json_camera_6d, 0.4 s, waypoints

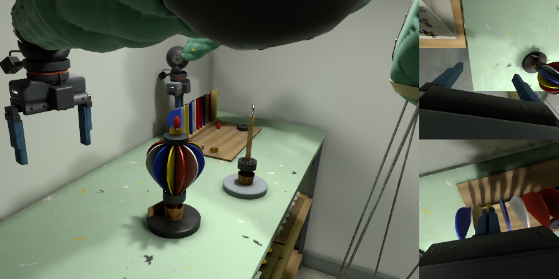R -120 -113 1464, 0 94 34, 39 -31 87, 3. L -269 12 646, -5 93 35, 61 -25 75, 110. Base. Camera 547, 6 -93 -35
{"right": {"position": [-0.120, -0.113, 1.464], "rotation": [-0.920, -0.129, 0.370, 0.392, -0.310, 0.866], "gripper": 0.003}, "left": {"position": [-0.269, 0.012, 0.646], "rotation": [-0.794, -0.255, 0.552, 0.606, -0.253, 0.754], "gripper": 0.110}, "base": [0.000, 0.000, 0.000]}

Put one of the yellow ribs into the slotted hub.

{"right": {"position": [-0.117, -0.150, 1.450], "rotation": [-0.919, -0.126, 0.373, 0.393, -0.308, 0.866], "gripper": 0.000}, "left": {"position": [-0.269, 0.012, 0.645], "rotation": [-0.794, -0.256, 0.551, 0.605, -0.252, 0.756], "gripper": 0.110}, "base": [0.000, 0.000, 0.000]}
